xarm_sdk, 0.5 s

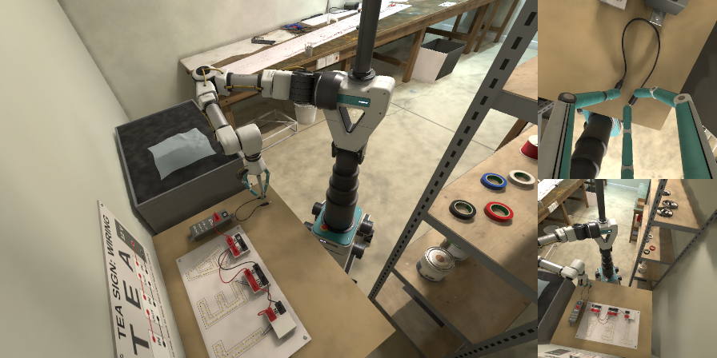R 344 -261 55, 2 1 -100, -65 -76 -2, 26, tips 0 -20 200, 17 9 200, -17 9 199. Base. Camera 860 178 835, -56 -42 -72, -50 86 -11
arm.set_servo_cartesian([344.4, -261.4, 55.2, -179.0, -0.4, -40.8])
arm.set_gripper_position(126)
arm.move_thumb(0.0, -19.9, 199.5)
arm.move_index(16.7, 9.4, 199.8)
arm.move_middle(-16.6, 9.4, 199.4)
base.move(0.0, 0.0, 0.0)

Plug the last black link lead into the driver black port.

arm.set_servo_cartesian([320.8, -274.8, 38.6, -179.8, -0.2, -41.7])
arm.move_index(16.3, 9.6, 199.9)
arm.move_middle(-16.3, 9.3, 199.9)
base.move(-0.1, -0.1, 0.0)
